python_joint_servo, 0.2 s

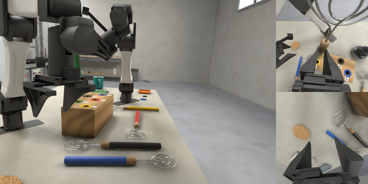R joints 2 19 77 84 93 -3, 375 -302 146, 1 -5 -100, -8 100 -5, 75. L joints 51 24 57 77 45 96, 213 -125 296, -38 -66 -65, -66 69 -31, 19. Camera 835 -511 298, -63 75 -20, 76 65 5
right.servo_j([0.030, 0.332, 1.337, 1.462, 1.621, -0.054])
right.gripper.move(0.075)
left.servo_j([0.883, 0.418, 0.991, 1.343, 0.782, 1.675])
left.gripper.move(0.019)

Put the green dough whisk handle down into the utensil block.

left.servo_j([0.896, 0.418, 1.024, 1.343, 0.746, 1.784])
left.gripper.move(0.009)
